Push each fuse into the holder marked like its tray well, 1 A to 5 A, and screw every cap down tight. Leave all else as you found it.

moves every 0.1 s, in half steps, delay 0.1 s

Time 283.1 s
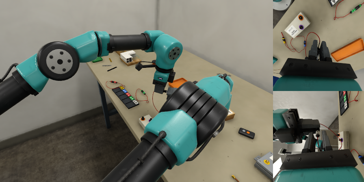C536 R528615401406501535515592537023 L519615406487599505535500594011

R504508507599500463500
R502506508599500463500
R502504508598500462500
R503502510598500462500
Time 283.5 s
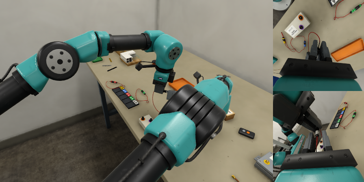C536 R528617402406502535532545583023 L519615406487599505535500594011

R505500509599500463500
R503498510599498463500
R503496510599498461500
R502494508598500462500
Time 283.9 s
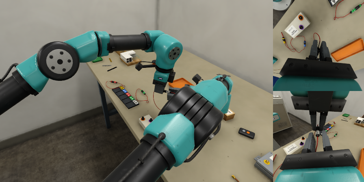C536 R529617404407502536533466588023 L519615406487599505535500594011

R504492507599500463500
R503492505600500462500
R500490504599500463500
R501488502598500462500
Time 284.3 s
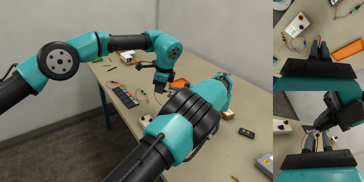C536 R530615406407501537514408538023 L519615406487599505535500594011

R500490500596500463500
R499490498594498464500
R498492497594498464500
R497492495596500463500
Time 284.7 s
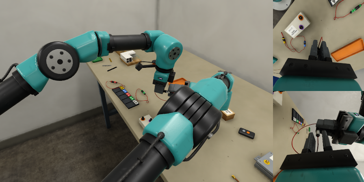C536 R530613406407500537487407467023 L519615406487599505535500594011

R496494493594500464500
R498494492594500464500
R497496490592500464500
R497498490594498464500
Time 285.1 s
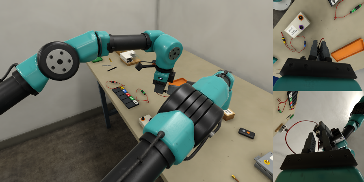C536 R529611404407500536466468412023 L519615406487599505535500594011

R497500490594498464500
R497502490594500464500
R497504490594500464500
R496504493583500468500
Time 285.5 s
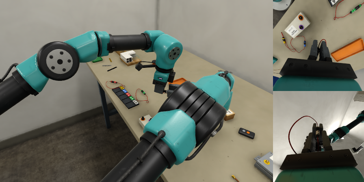C536 R529611403406500535467534412023 L519615406487599505535500594011

R498504497559500479500
R499502498534500488477
R500500500513500495500
hold
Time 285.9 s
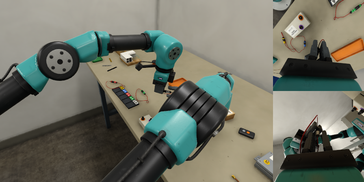C536 R528612401406500535477575439020 L519615406487599505535500594011

R500500500
hold
hold
R501498502483500507500
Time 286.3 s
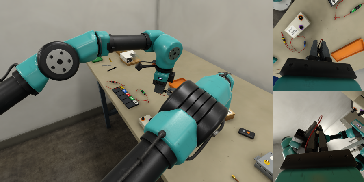C536 R528612401406500535477576439009 L519615406487599505535500594011

R502496503454500516500
R503496505428500527500
R502496508414500534500
R503498510408500536500
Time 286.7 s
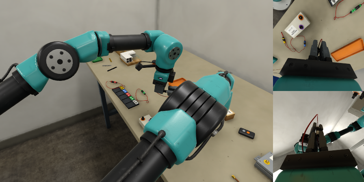C536 R528611403406500535467533412009 L519615406487599505534500594011

R503500510408500536500
R503500510406500536500
R505502509406500536500
R505504509404502537500
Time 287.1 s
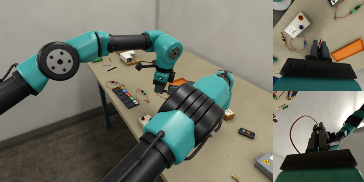C536 R529611404407500536466468412009 L519615406486599505534500594011

R504506507406502536500
R503508505406500536500
R503508505406500536500
R502510503401500537500
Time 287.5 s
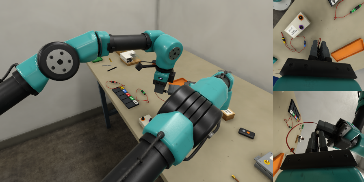C536 R530613406407500536484411458009 L519615406486599505534500594011

R501510502401500537500
R500512500402502538500
R499510498401502539500
R500510496400500538500
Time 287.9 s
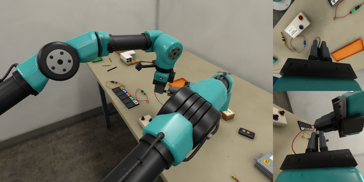C536 R530615406407501537511406531009 L519615406486599505534500594011

R499508494401500537500
R498506492402500538500
R498504492400500538500
R497504490401500537500
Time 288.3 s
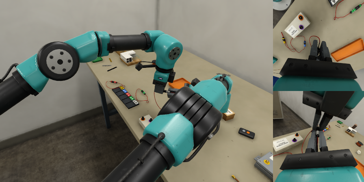C536 R529617404407502536533468589009 L519615406487599505534500594011

R497502490400502538500
R497500490402502538500
R497496490402500538500
R498494492401500537500
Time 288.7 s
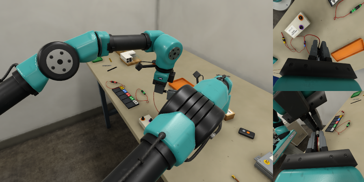C536 R528617403406502535533537587009 L519615406486599505535500594011

R499492494401500537500
R497492495400502538500
R498492497402502538500
R499490498406502536500
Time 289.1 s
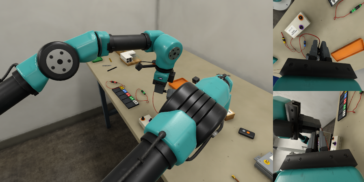C536 R528615401406502534514593535009 L519615406487599505535500594011

R500492500419500531500
R500494500442500523500
R500498500467500511500
hold
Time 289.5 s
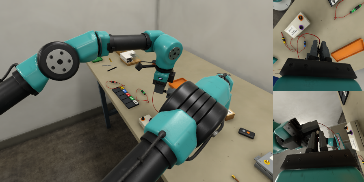C536 R527614401406500534494598482009 L519615406487599505535500594011

R500500500498502501500
hold
R500500500500500500500
hold
hold
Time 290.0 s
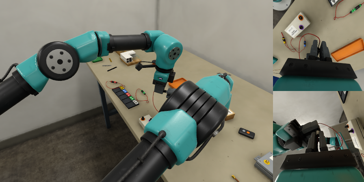C536 R527614401406500534493598480009 L519615406487599505535500594011

R500500500500500500514
hold
hold
hold
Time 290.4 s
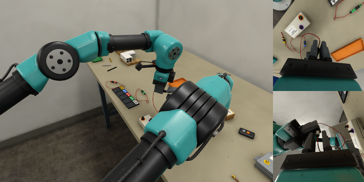C536 R527614401406500534493598480023 L519615406487599505535500594011

R500502500513500495500
R500504500543500483500
R500508500569500473500
R501508502584500467500
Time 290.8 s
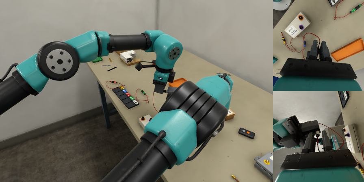C536 R527614401406501534502600502023 L519615406487599505535500594011

R502510503592500464500
R503508505597500464500
R503508505599500463500
R502506508599500461500
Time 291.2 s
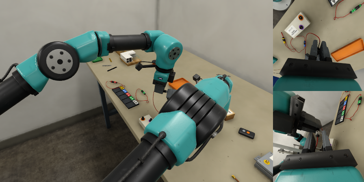C536 R528616402406501535526571566023 L519615406487599505535500594011

R503506510598500462500
R503502510598498462500
R505500509598498462500
R503498510600500462500
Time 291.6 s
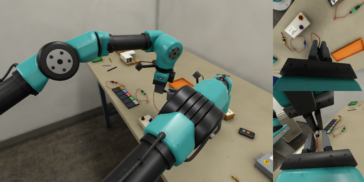C536 R529617404407502535535498593023 L519615406487599505535500594011

R503498510599500463500
R502494508599500463500
R501492506598498462500
R503492505599500461500
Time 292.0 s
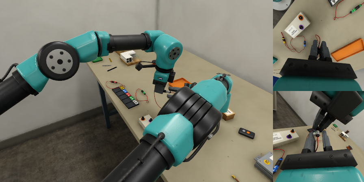C536 R529616406407502536521420556023 L519615406487599505535500594011

R502490503599500463500
R501490502599500463500
R500490500596500463500
R499490498596498463500
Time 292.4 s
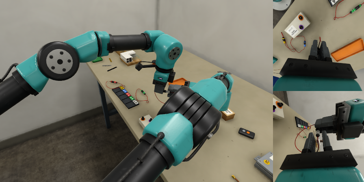C536 R530614406407500537494401485023 L519615406487599505535500594011

R498490497594498464500
R497492495594500464500
R497492495596500463500
R498494492594500464500
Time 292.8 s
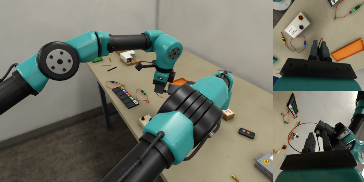C536 R529612405407500536473433431023 L519615406487599505535500594011

R497496490594500464500
R497498490594500464500
R495500491594498464500
R497502490594498464500
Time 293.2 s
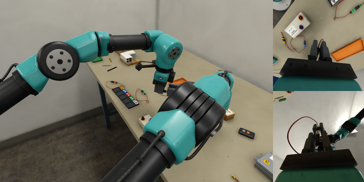C536 R528611403407500536464504407023 L519615406487599505535500594011

R498504492594500464500
R498504492583500468500
R497504495561500478500
R499502498538500486477
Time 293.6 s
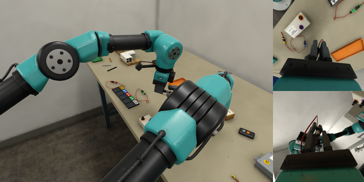C536 R528612402406500535474568431023 L519615406487599505535500594011

R500502500517500493500
hold
hold
hold
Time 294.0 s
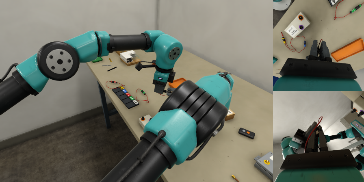C536 R528612402406500535478577440009 L519615406487599505535500594011

hold
R500498500485500506500
R502496503457500517500
R501496506431500527500
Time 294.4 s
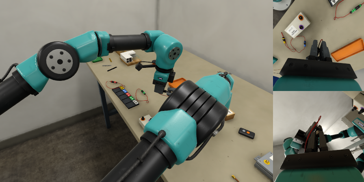C536 R528612402406500535473565429009 L519615406487599505535500594011

R502496508416500533500
R502496508409500535500
R503498510406500536500
R503500510404500537500
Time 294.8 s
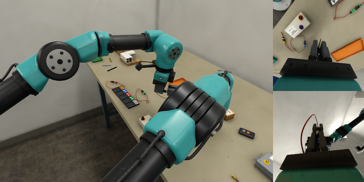C536 R528611403406500535465508407009 L519615406487599505535500594011

R503504510406500536500
R503504510406502536500
R502506508405502535500
R504506507408500536500
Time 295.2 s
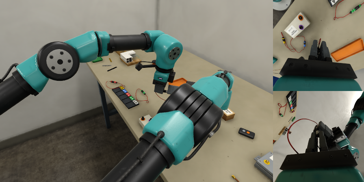C536 R529612405407500536472436428009 L519615407487599505535500594011

R503508505404502537500
R502510503403502536500
R501510502401500537500
R500512500401500539500
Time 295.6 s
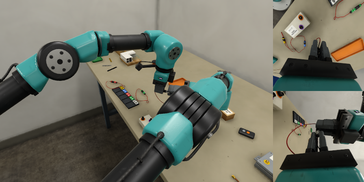C536 R529614406407501536496400492009 L519615406487599505535500594011

R499510498401502537500
R498510497401502537500
R497508495401502537500
R499508494401500537500
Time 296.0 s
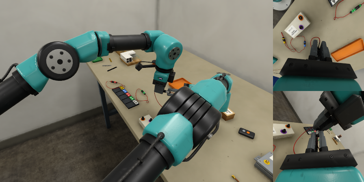C536 R529616406407501536523425562009 L519615407486599505535500594011

R498504492401500537500
R497504490400502538500
R497502490400502538500
R495500491404500537500
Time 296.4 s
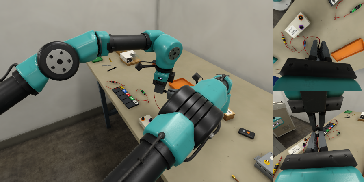C536 R528617404407502536536497593009 L519615406487599505535500594011

R495498491404500537500
R498496492400500538500
R498494492400500538500
R497492495400502538500
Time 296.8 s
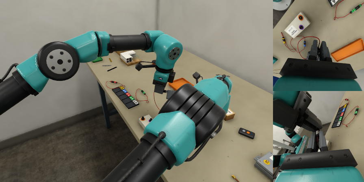C536 R528616402406501535523576560009 L519615406487599505534500594011

R498490497401500537500
R499490498404500537500
R499492498419500531500
R500494500441500521500
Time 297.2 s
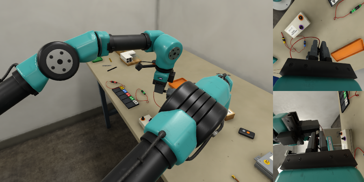C536 R527614401406501534501600502009 L519615406487599505535500594011

R500496500466500512500
R500498500485500506500
hold
hold
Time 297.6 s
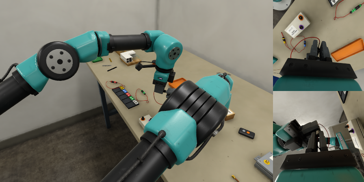C536 R527613401406501534493598479009 L519615406487599505535500594011

hold
hold
hold
R500500500500500500514
hold
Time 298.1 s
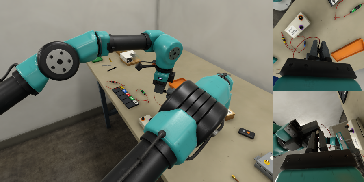C536 R527614401406501534493598480009 L519615406487599505535500594011

hold
hold
R500500500503500498500
R500504500528500489500
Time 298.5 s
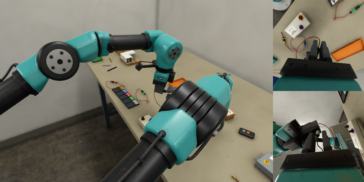C536 R527614401406501534493598480023 L519615406487599505535500594011

R500506500559500479500
R500508500579500470500
R501510502589500466500
R502510503594500464500
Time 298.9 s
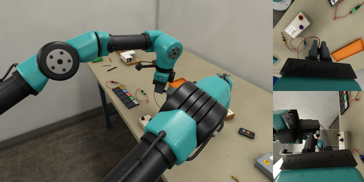C536 R527615401406501535514593535023 L519615406487599505535500594011

R501510506596500463500
R502506508598500462500
R503506510598498462500
R503502510599498463500
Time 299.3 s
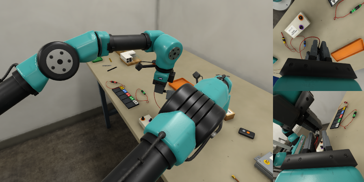C536 R528617403406502535532547582023 L519615406487599505535500594011

R503502510600500462500
R505500509599500463500
R505498509598500462500
R502496508598500462500
